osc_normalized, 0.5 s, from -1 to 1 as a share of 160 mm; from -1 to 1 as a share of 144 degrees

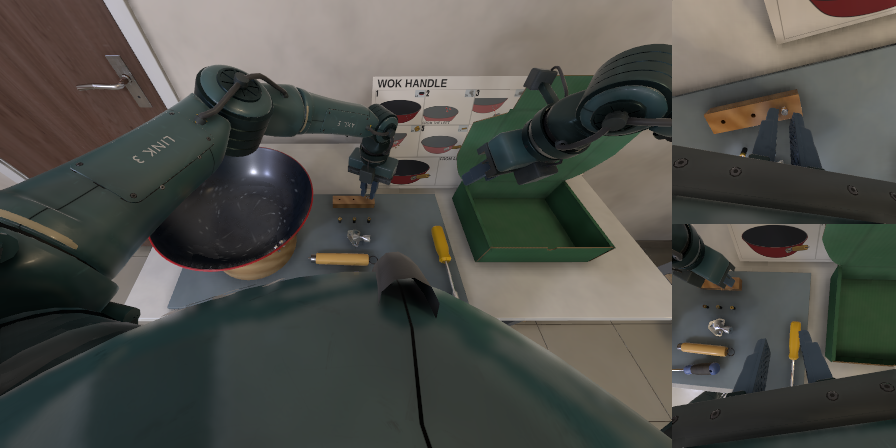R 469 -172 1055, 37 19 -91, 46 -89 0, 34. L 564 23 863, -1 -1 -100, -24 -97 1, 15. Base. Head 12 55. Camera 100 15 1365, 56 12 -82, 21 -98 0

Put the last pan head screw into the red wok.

[0.000, 0.000, 0.000, 0.000, 0.000, 0.000, 0.39, 0.002, -0.006, -0.081, 0.000, 0.000, 0.000, 0.74, 0.000, 0.000, 0.000, 0.000, 0.000]
